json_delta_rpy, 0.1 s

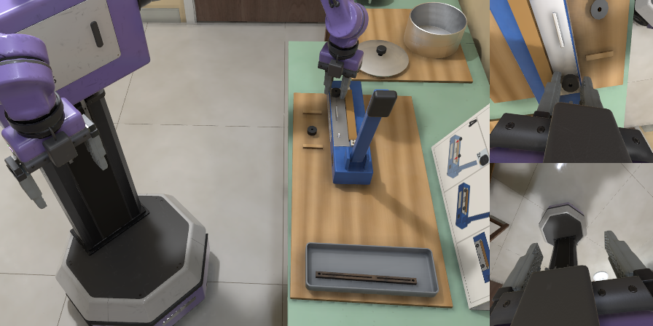R 395 -153 372, 0 0 -100, 0 -100 0, 94. L 365 535 88, 0 0 -100, -93 -37 0, 31. Base. Camera 916 -250 957, -48 41 -78, 67 74 -3

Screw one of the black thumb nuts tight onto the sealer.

{"left": {"position": {"x": -0.3, "y": 0.3, "z": -0.1}, "rotation": {"roll": 0.0, "pitch": 0.0, "yaw": 12.3}}}
